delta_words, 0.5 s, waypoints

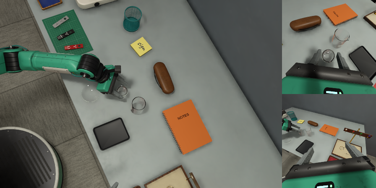R 89 954 -28, 58 52 62, 80 -20 -57, 110. L 68 1147 401, 66 73 -18, -27 0 -96, 54. Camera 1218, 12 94 32, 99 -13 0

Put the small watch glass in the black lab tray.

R right 0 tipaway 0 L up 1 tipaway 0 close 6
